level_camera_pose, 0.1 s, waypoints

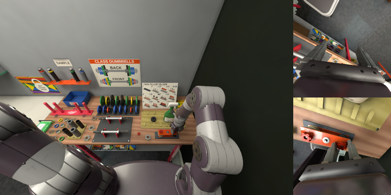R 217 713 356, 0 100 1, 89 -1 45, 35. L -402 636 141, 1 100 0, -91 0 -42, 94. Base. Camera 1539, 0 70 71, 100 0 0
R554678339500600501589499545035 L400659285501600500409500458094 B500500500

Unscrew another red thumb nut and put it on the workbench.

R554678339500600500589500546003 L400659285500600500409500458094
